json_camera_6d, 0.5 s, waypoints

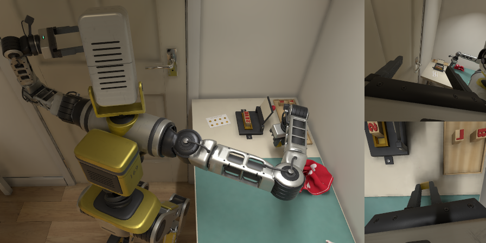R 395 85 1186, -1 53 85, 98 -14 11, 21. L -366 -290 1023, 93 -23 29, 36 75 -56, 110. Base. Camera 974, -2 -69 -72
{"right": {"position": [0.395, 0.085, 1.186], "rotation": [-0.180, -0.836, 0.519, 0.984, -0.145, 0.107], "gripper": 0.021}, "left": {"position": [-0.366, -0.290, 1.023], "rotation": [0.084, -0.626, -0.775, 0.355, 0.745, -0.564], "gripper": 0.110}, "base": [0.000, 0.000, 0.000]}

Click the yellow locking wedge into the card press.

{"right": {"position": [0.351, 0.025, 1.189], "rotation": [-0.110, -0.910, 0.401, 0.994, -0.096, 0.055], "gripper": 0.000}, "left": {"position": [-0.366, -0.290, 1.022], "rotation": [0.085, -0.626, -0.775, 0.355, 0.746, -0.564], "gripper": 0.110}, "base": [0.000, 0.000, 0.000]}
